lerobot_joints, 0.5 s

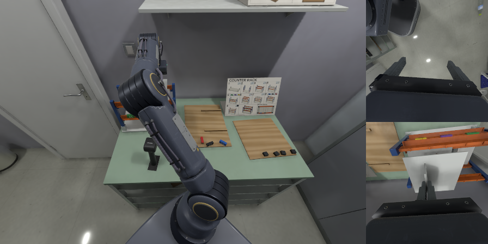R joints -22 48 -79 58 31 72 3, 591 -432 321, 24 -22 -95, 66 75 0, 3. L joints 43 -29 -22 123 -21 67 -39, 91 441 252, 0 0 -100, -34 94 0, 110. Torso joints 415. Base. Head -45 48. Camera 27 -56 744, 47 -47 -75, -71 -71 0
{"right_j1.pos": -22.3, "right_j2.pos": 48.0, "right_j3.pos": -78.8, "right_j4.pos": 58.3, "right_j5.pos": 31.5, "right_j6.pos": 72.1, "right_j7.pos": 2.8, "right_grip.pos": 2, "left_j1.pos": 42.7, "left_j2.pos": -29.3, "left_j3.pos": -22.1, "left_j4.pos": 123.4, "left_j5.pos": -20.7, "left_j6.pos": 66.8, "left_j7.pos": -38.8, "left_grip.pos": 100, "t1.pos": 414.8, "forward.pos": 0.0, "left.pos": 0.0, "turn_left.pos": 0.0, "pan.pos": -45.1, "tilt.pos": 48.3}

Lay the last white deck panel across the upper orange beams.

{"right_j1.pos": -18.0, "right_j2.pos": 58.7, "right_j3.pos": -75.6, "right_j4.pos": 38.0, "right_j5.pos": 35.2, "right_j6.pos": 80.4, "right_j7.pos": 17.1, "right_grip.pos": 0, "left_j1.pos": 42.8, "left_j2.pos": -29.5, "left_j3.pos": -22.0, "left_j4.pos": 123.2, "left_j5.pos": -20.7, "left_j6.pos": 67.1, "left_j7.pos": -38.9, "left_grip.pos": 100, "t1.pos": 413.7, "forward.pos": 0.0, "left.pos": 0.0, "turn_left.pos": 0.0, "pan.pos": -44.9, "tilt.pos": 48.3}
